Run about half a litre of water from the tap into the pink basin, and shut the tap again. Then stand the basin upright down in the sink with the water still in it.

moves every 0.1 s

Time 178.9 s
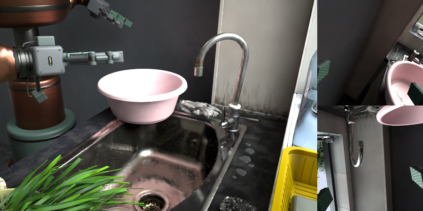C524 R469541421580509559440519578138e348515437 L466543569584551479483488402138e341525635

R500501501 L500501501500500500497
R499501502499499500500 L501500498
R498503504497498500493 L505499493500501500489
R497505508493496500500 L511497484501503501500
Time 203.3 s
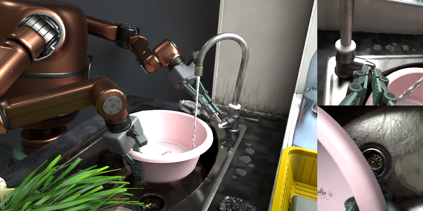C524 R487627419526595518451529418006e381573395 L544595462555557439426501433009e464558581

hold
hold
hold
hold
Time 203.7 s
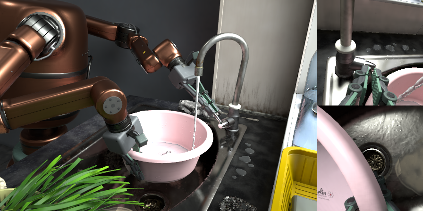C524 R487627419526595518451529418006e381573395 L544595462555557439426501433009e464558581

hold
hold
hold
hold
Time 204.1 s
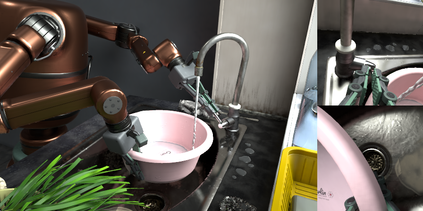C524 R487627419526595518451529417006e381573395 L544595462555557439426501433009e464558581

hold
hold
hold
hold
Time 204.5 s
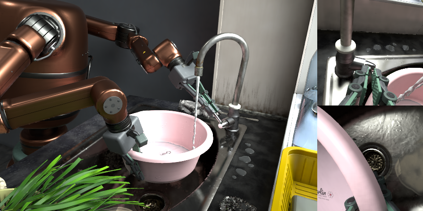C524 R487627419526595517451529417006e381573395 L544595462555557439426501433009e464558581

hold
hold
hold
hold
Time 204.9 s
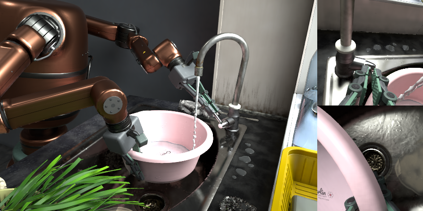C524 R487627419526595517451528417006e381573395 L544595462555557439426501433009e464558581

hold
hold
hold
hold
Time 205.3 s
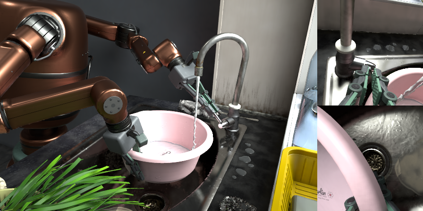C524 R487627419526595517451528417006e381573395 L544595462555557439426501433009e464558581

hold
hold
hold
hold
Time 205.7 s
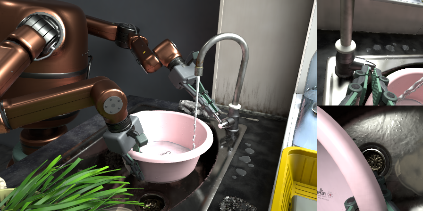C524 R487627419526595517451528417006e381573395 L544595462555557439426501433009e464558581

hold
hold
hold
hold
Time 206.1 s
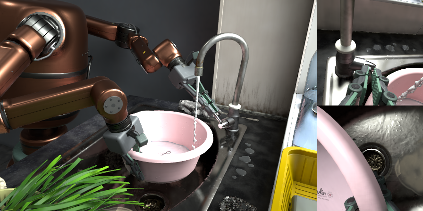C524 R487627419526595517451528417006e381573395 L544595462555557439426501433009e464558581

hold
hold
hold
hold
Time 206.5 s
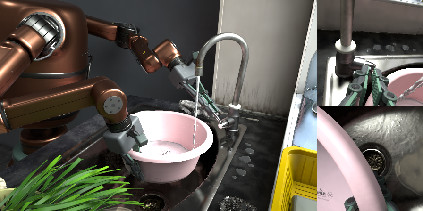C524 R487627419526595517451528417006e381573395 L544595462555557439426501433009e464558581

hold
hold
hold
hold
